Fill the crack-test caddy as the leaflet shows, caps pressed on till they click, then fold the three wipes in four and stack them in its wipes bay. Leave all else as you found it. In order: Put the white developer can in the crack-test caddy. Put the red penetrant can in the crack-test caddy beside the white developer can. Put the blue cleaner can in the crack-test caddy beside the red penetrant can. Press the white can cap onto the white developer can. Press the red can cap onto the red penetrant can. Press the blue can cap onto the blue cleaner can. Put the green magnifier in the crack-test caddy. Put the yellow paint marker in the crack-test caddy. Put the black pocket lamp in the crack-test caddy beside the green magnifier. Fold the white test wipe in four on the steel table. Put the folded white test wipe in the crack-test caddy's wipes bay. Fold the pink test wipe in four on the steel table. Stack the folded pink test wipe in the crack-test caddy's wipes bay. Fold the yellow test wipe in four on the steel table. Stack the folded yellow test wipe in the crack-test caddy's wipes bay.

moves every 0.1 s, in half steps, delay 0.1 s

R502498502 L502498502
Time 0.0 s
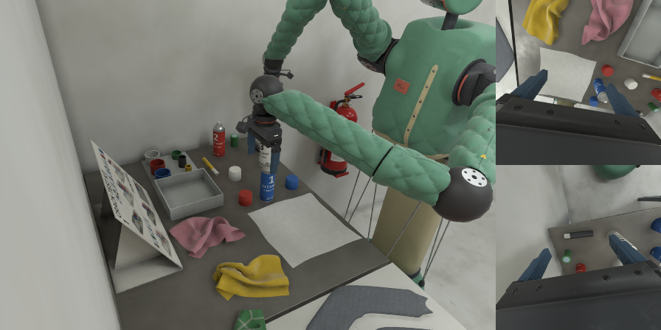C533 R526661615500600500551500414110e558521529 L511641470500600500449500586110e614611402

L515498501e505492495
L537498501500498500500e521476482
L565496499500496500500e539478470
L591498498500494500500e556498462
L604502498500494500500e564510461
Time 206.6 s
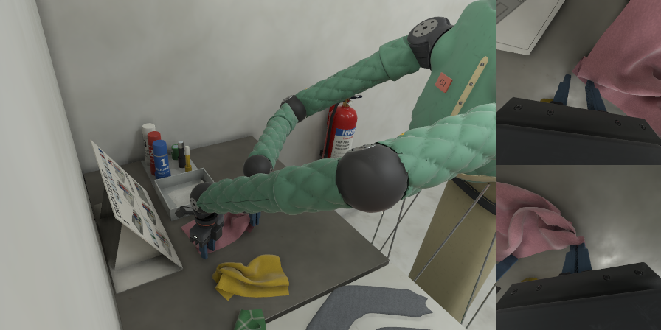C533 R508703473500600500586500551003e552649591 L472710446500600500551500586029e555585377

hold
hold
L502498502
hold
hold
L502496500
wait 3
L500496502
hold
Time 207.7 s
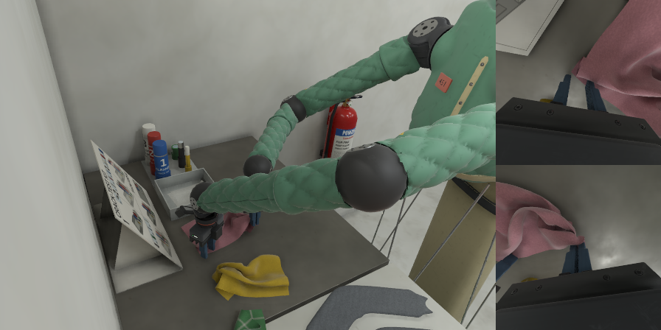C533 R508703473500600500586500551003e552649591 L472710446500600500551500586029e555585378

L502498502
hold
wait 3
L502496502
hold
hold
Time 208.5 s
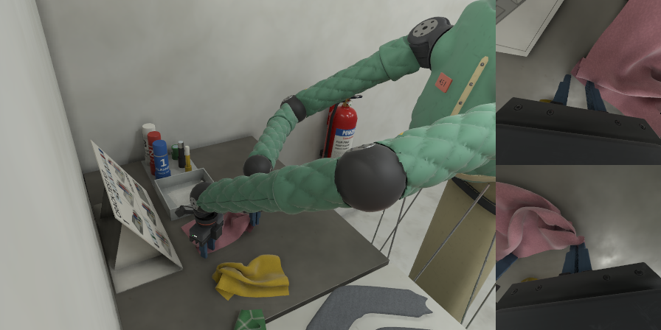C533 R508703473500600500586500551003e552649591 L472710446500600500551500586029e555585378

hold
hold
hold
hold
L500496502
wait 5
L502498502
hold
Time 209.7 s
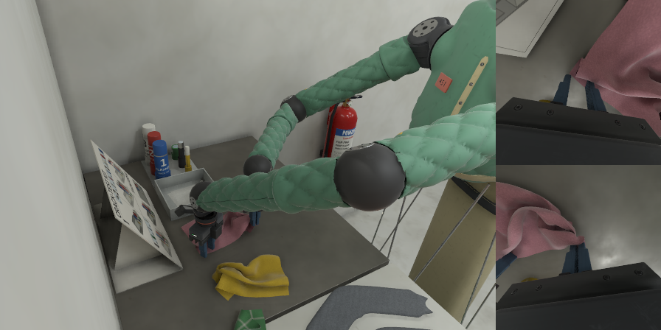C533 R508703473500600500586500551003e552649591 L472710447500600500551500586029e555586378

hold
hold
hold
L502496502
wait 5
L502496502
hold
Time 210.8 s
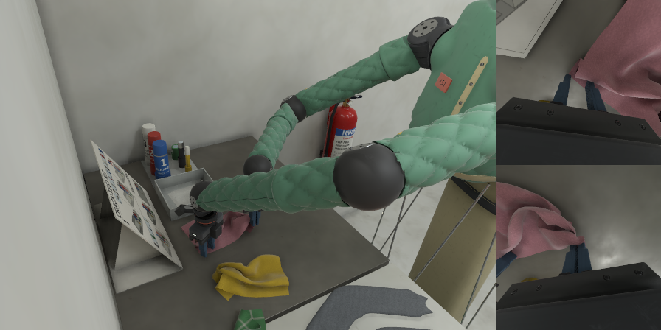C533 R508703473500600500586500551003e552649591 L472710447500600500551500586029e555586379

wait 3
L502498502
hold
hold
L500496500
hold
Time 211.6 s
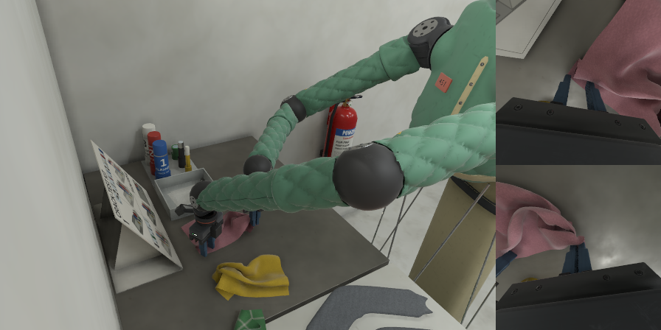C533 R508703473500600500586500551003e552649591 L472711448500600500551500586029e555586379

hold
hold
L502496502
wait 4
L502496502
hold
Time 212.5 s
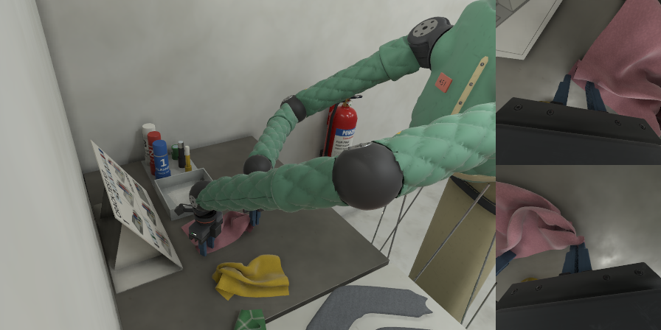C533 R508703473500600500586500551003e552649591 L471710448500600500551500586029e554586380

hold
hold
hold
L502498502
hold
hold
L502496500
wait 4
L502504500
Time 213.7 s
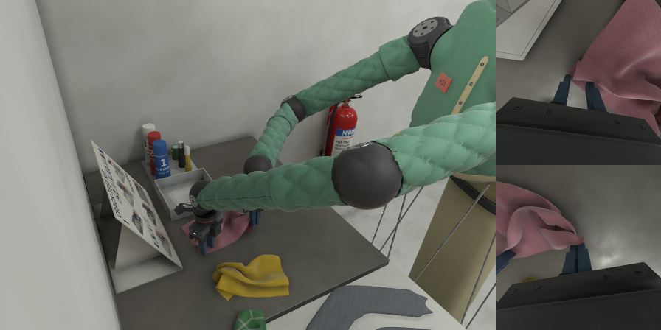C533 R508703473500600500586500551003e552649591 L471710449500600500551500586029e554586380

L504508499
L504506499
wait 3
L504502499500500500496
hold
hold
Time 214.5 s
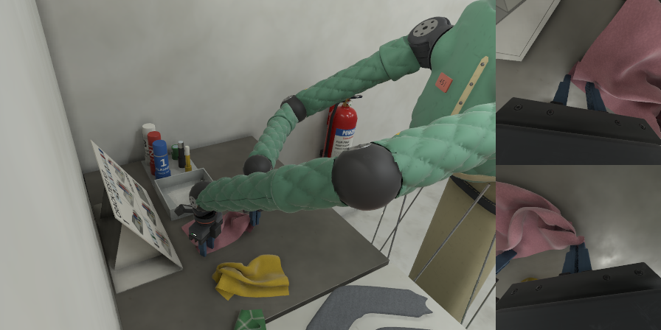C533 R508703473500600500586500551003e552649591 L471711449500600500551500586028e554587380

hold
L504502499500500500497
hold
hold
hold
L504502499500500500497
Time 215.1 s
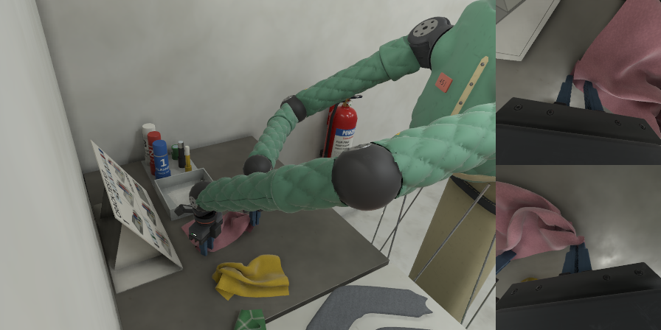C533 R508703473500600500586500551003e552649591 L471711449500600500551500586022e554587380

hold
hold
hold
L504502499500500500497
hold
hold
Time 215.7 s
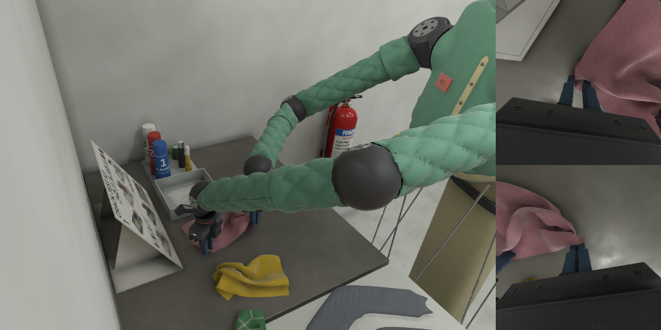C533 R508703473500600500586500551003e552649591 L471711449500600500551499586017e554587380

hold
L504502499500500500497
hold
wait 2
L504502499498500500497
hold
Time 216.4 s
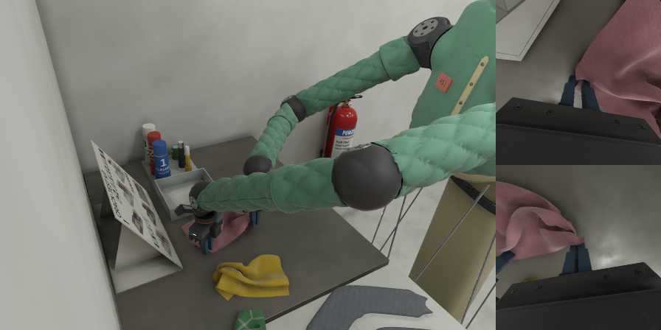C533 R508703473500600500586500551003e552649591 L471711449500600500550500586011e554587380

hold
hold
L504502499500500502497
hold
L504502497500500500504
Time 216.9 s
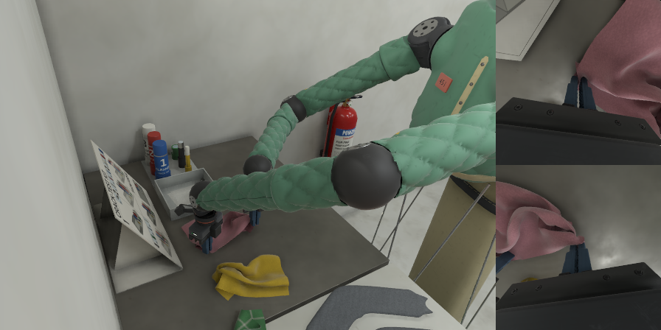C533 R508703473500600500586500551003e552649591 L471711449500600500550500586006e554587380

hold
hold
L504502499500500500497
hold
hold
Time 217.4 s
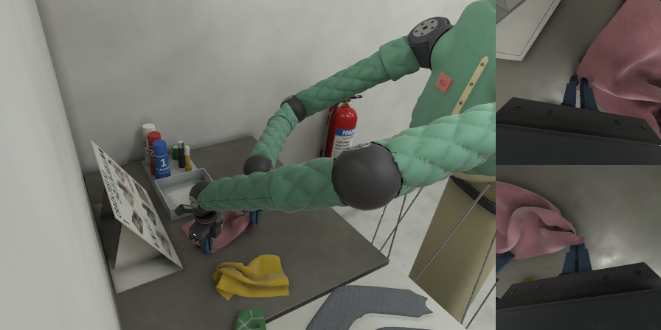C533 R508703473500600500586500551003e552649591 L471711449500600500550500586005e554587380

L504502499500500500505
hold
L504502499500502500504
hold
L504502499500500500500
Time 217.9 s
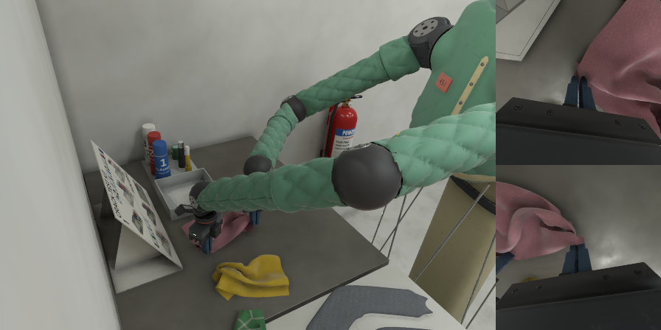C533 R508703473500600500586500551003e552649591 L471711449500600500551500586003e554587380

L504502499500500500495
hold
hold
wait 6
R507482503500498500500 L507480503
R514462507500494500500 L509456506
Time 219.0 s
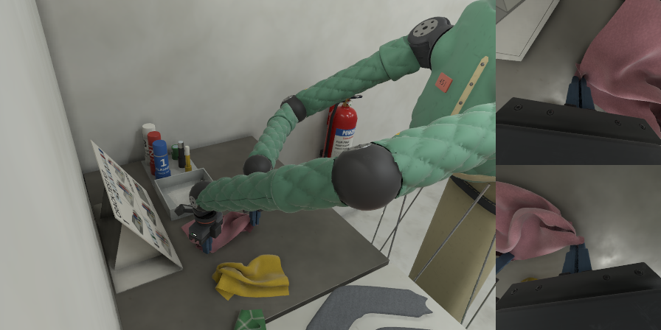C533 R509703473500600500586500551003e552649592 L472711449500600500551500586002e554586380

R521440514500490500500 L513422512
R529426521502488500500 L518402519e499452494
R531420531502482500500 L524398528e496450501
R534420540500476500500 L526402538e495452507
R536422548500470500500 L530408547500502500500
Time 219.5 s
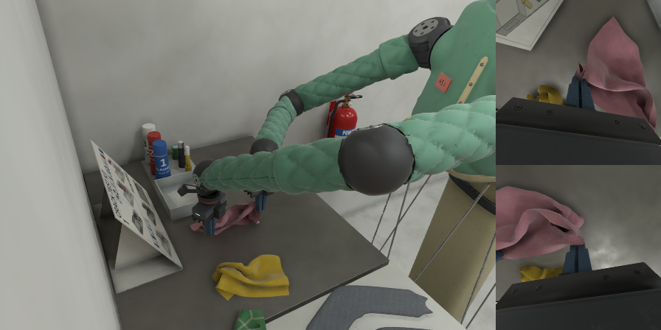C533 R514686478500600500579500561003e550642600 L475690454500600500551500586002e555570376

R535422554500466500500 L531412555500504500500
R536420558500466498500 L534416559
R539422562502466498500 L534416559500502498500
R541420561502464500500 L534414559500504500500e491464526
R540420559500464500500 L534412559e491462528
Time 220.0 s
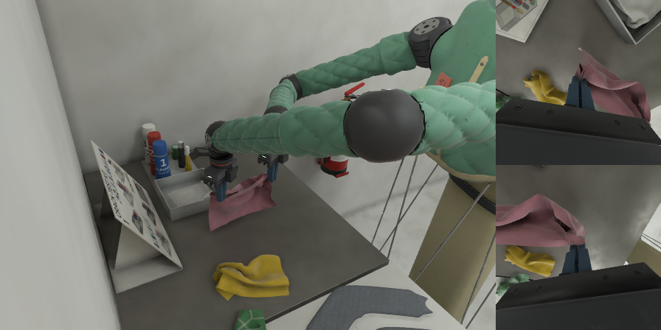C533 R524666494500600500557500582003e551629616 L483668469500600500553500585002e555556379

R540422557500466500500e501434559 L534414557500502500500e492462530
R540418559502464500500e500414563 L534414559502504498500e494464534
R541418561502464498500e506420560 L534414559
R538424558502466498500 L533418555500502500500
R532436547500472498500 L529432545500502500500
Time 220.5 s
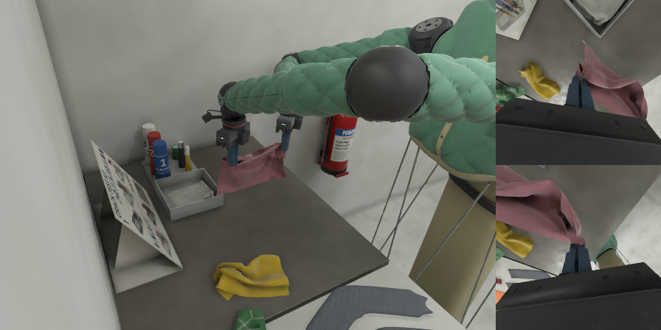C533 R534646510500600500529500596003e554611633 L491646485500600500555500583002e554543384

R525450532500480500500 L521450533
R513474516502488500500 L511472516500502500500
hold
hold
hold
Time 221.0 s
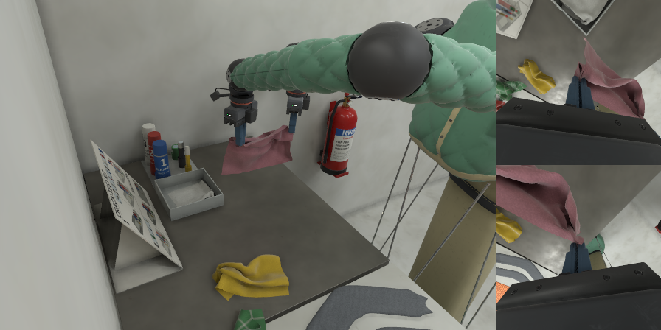C533 R537638516500600500516500599003e555607637 L495638491500600500557500582002e554540386

hold
hold
R506496499
R506496499 L506496499
hold
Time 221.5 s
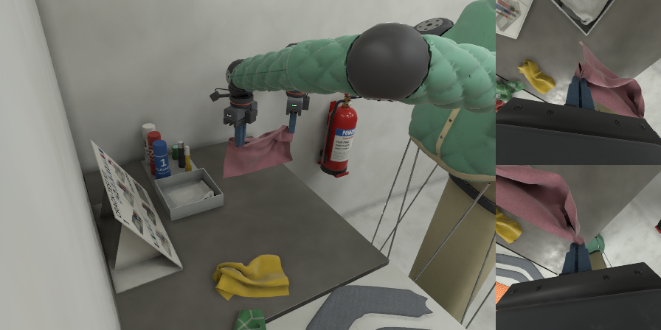C533 R538638516500600500516500599003e556607637 L495638491500600500557500582002e554539387

R504496497
L502498498
hold
hold
hold
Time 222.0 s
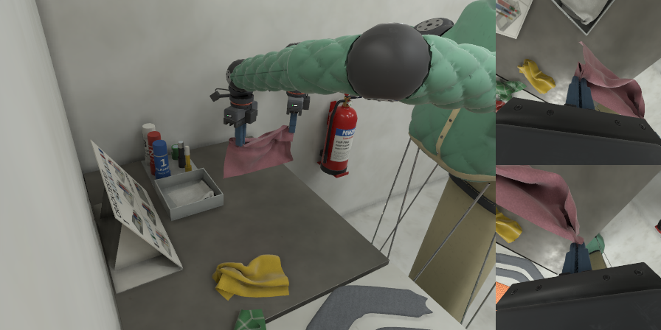C533 R538638516500600500516500599003e555607637 L495638491500600500557500582002e554539386

hold
hold
hold
hold
hold
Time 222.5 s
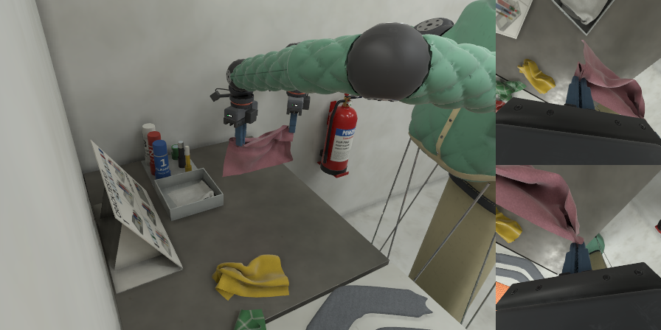C533 R538638516500600500516500599003e555607637 L495638491500600500557500582002e554539386

hold
R500502498500498500500 L508502490500492500500
R496508499500496500500 L516508478500484500500
R492514500500494500500 L522514467500476500500
R490518500500492500500 L527518460500470500500e508508476
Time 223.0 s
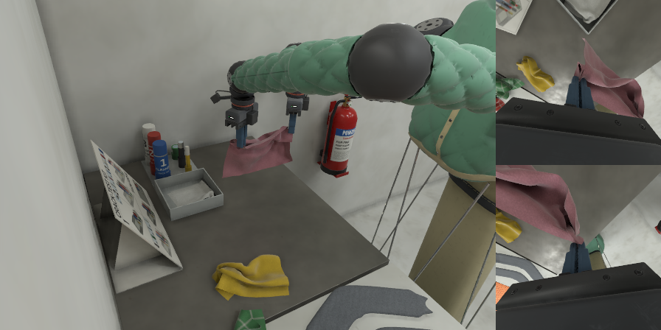C533 R537639516500600500514500599003e556608637 L497639488500600500550500587002e556539383

R488520500500492500500 L530520455500466500500e509506474
R488522500500492502500 L532520455500464500500e511506471
R487522498498492502500 L532520457500464500500e511512471
R487520494498492500500 L533520459500464500500e511510473
R486520493500492500500 L535522458500464500500e511510473
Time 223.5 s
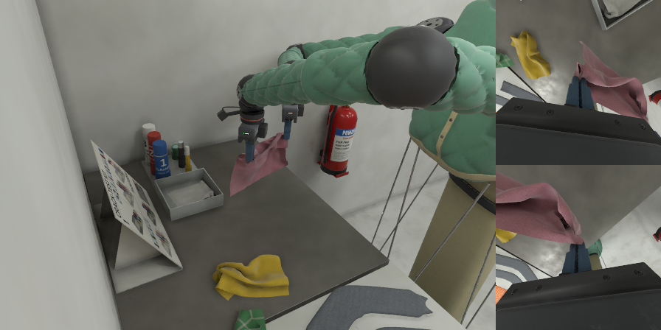C533 R533646516500600500507500600003e557610638 L504645477500600500521500598002e560538374

R486522491500490500500 L535522460500464500500e511510473
R486522489500490500500 L537522462500464500500e509512476
R483524487500490500500 L539524462500464500500e510510478
R482524483500490502500 L542524463500464500500
R482524481500490502500 L542524465500464500500
